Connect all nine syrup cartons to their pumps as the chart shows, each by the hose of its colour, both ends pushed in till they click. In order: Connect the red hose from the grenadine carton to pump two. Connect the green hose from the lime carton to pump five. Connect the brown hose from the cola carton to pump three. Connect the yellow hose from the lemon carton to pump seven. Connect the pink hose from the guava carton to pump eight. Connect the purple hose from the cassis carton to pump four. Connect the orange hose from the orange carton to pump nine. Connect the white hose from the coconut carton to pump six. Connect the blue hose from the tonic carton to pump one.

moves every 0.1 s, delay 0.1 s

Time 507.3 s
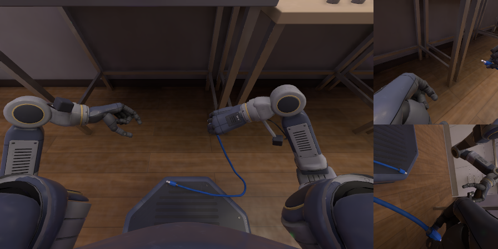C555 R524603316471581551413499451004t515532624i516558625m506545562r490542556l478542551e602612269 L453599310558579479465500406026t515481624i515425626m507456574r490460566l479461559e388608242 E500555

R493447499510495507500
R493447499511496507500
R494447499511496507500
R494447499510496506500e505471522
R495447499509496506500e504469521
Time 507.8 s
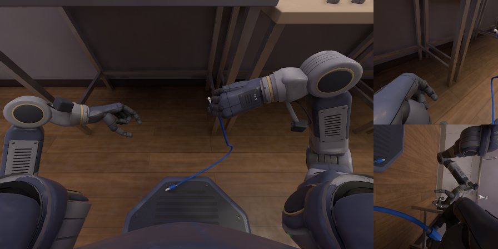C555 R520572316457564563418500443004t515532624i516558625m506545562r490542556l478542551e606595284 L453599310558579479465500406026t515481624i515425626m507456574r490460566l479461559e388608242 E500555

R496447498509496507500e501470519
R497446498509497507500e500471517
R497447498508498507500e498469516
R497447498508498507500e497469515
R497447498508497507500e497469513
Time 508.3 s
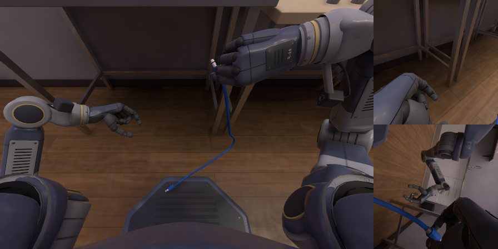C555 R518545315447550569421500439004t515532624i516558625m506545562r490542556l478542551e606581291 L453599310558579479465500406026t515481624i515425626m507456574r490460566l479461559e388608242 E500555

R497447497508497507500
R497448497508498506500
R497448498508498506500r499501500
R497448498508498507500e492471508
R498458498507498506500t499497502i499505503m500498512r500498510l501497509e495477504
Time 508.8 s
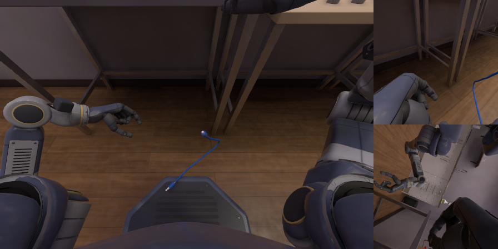C555 R515512314438531572424499435000t516540622i517550622m506545562r490543556l478542551e602560299 L453599310558579479465500406026t515481624i515425626m507456574r490460566l479461559e388608242 E500555

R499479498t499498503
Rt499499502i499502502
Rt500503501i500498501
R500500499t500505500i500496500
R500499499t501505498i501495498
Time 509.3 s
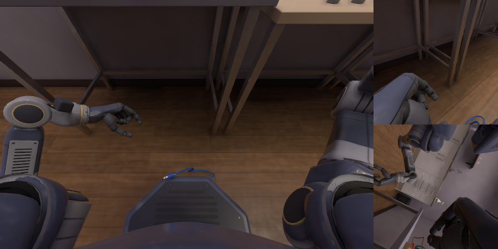C555 R515507314437527573424499434000t515540625i516553626m506543574r490540566l479539560e601557299 L453599310558579479465500406026t515481624i515425626m507456574r490460566l479461559e388608242 E500555

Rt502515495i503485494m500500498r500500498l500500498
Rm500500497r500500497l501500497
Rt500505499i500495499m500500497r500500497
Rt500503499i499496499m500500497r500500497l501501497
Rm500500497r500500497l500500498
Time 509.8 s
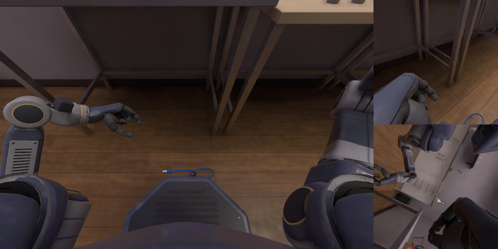C555 R515507314437527573424499434000t515542624i517552626m506543571r490540563l479539557e601557299 L453599310558579479465500406026t515481624i515425626m507456574r490460566l479461559e388608242 E500555

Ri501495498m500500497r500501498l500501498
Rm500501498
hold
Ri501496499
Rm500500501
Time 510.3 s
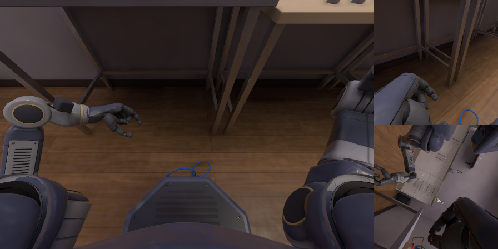C555 R515507314437527573424499434000t515541624i517552626m506544567r490541560l479540555e601557299 L453599310558579479465500406026t515481624i515425626m507456574r490460566l479461559e388608242 E500555

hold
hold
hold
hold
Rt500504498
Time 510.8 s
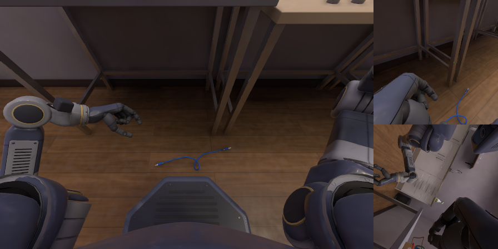C555 R515507314437527573424499434000t515541624i517552626m506544568r490541560l479540555e601557299 L453599310558579479465500406026t515481624i515425626m507456574r490460566l479461559e388608242 E500555

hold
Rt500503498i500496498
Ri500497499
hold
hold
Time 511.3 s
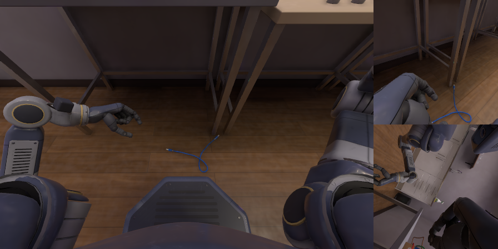C555 R515507314437527573424499434000t514541623i517552626m506544568r490541560l479540555e601557299 L453599310558579479465500406026t515481624i515425626m507456574r490460566l479461559e388608242 E500555

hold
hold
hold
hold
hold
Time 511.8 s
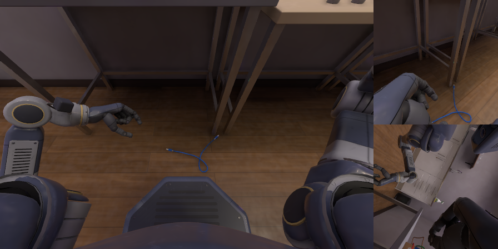C555 R515507314437527573424499434000t514541623i517552626m506544568r490541560l479540555e601557299 L453599310558579479465500406026t515481624i515425626m507456574r490460566l479461559e388608242 E500555

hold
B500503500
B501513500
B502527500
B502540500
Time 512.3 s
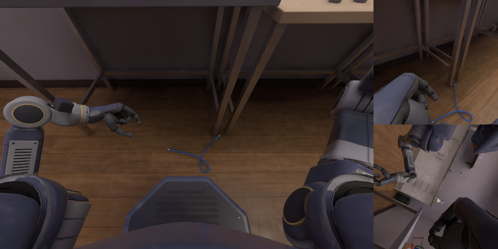C555 R515507314437526573425499434000t514540623i517552626m506544568r490541560l479540555e602557300 L452598310558579479465500406026t515481624i515425626m507456574r490460566l479461559e388608242 E500555

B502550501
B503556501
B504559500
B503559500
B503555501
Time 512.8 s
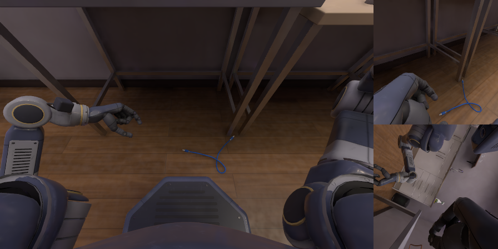C555 R515507314437527573424499434000t514540623i517552626m506544568r490541560l479540555e605557299 L453599310558579479465500406026t515481624i515425626m507456574r490460566l479461559e391608242 E500555

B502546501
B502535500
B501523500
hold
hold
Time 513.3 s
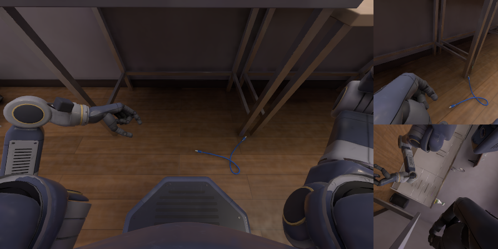C555 R515507314437527573424500435000t514541623i517552626m506544568r490541560l479540555e602557299 L453599310558579479465500406026t515481624i515425626m507456574r490460566l479461559e389608242 E500555

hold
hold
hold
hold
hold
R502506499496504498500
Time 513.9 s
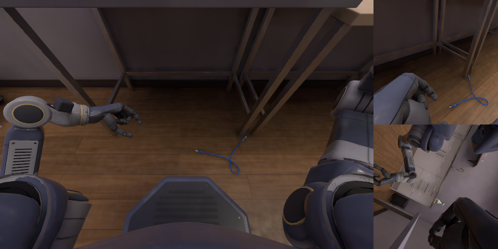C555 R515507314437527573424499434000t514541623i517552626m506544568r490541560l479540555e601557300 L453599310558579479465500406026t515481624i515425626m507456574r490460566l479461559e388608242 E500555

R504514499492508494500t501497500i500504500m500500501r500500501l500500501
R506525499486514490500t501485501i499516501m500499504r500500502l500499502
R508535499479519488500t500478500i498524500m500500505l500498503e512486486
R509541500475522488500t500481501m500500504r500500502l500499503e502491496
R510542501473523489500t500489500r500500502e497497503
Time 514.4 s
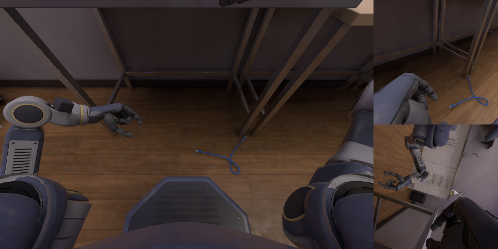C555 R519521314461554574411498455018t515524624i516570626m506544573r490541562l479538557e606552295 L453599310558579479465500406026t515481624i515425626m507456574r490460566l479461559e388608242 E500555

R510542502472523491500t500496500m500500501e498497501
R510543502472523493500t500499500r500500502l500500501
R511543502472523496500
R512544503471523498500t500501500
R513544504471522501500i500499500r500499501
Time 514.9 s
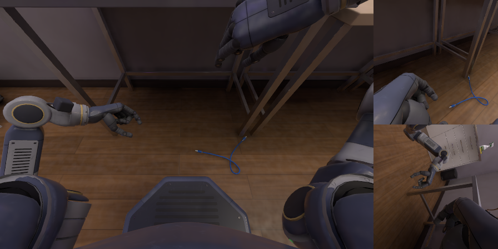C555 R526546314498590543400498499028t515517624i515576626m506544574r490541565l478539559e608554292 L453599310558579479465500406026t515481624i515425626m507456574r490460566l479461559e388608242 E500555

R513544504471522504500e513523487
R514545503472523507500
R515546503473523509500
R515546504474523511500
R515546504475523513500e511548468
